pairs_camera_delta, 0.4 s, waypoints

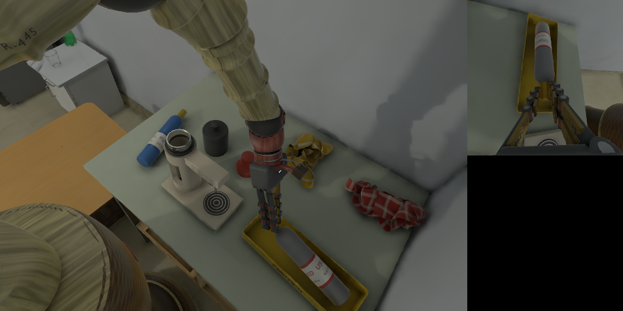R 103 167 732, 13 89 43, -60 42 -69, 21. Camera 801, 2 -58 -81

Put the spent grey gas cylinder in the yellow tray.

position x=+1 y=+37 z=+48 rotation rx=-11.3 ry=+5.0 rz=-4.6 grip=-21
